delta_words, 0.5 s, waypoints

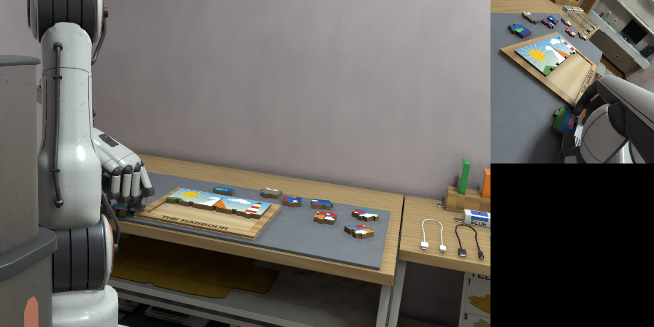R -256 419 1170, 1 100 0, 97 -1 -22, 22, tips 24 36 155, 24 98 156, 9 61 102, -14 57 91, -30 56 82. Base. Camera 434, 2 24 97, 100 -8 0

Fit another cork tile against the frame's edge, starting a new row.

R right 23 up 32 away 10 close 15t501514495i502486495m500500492r500501492l500502494 B500500500
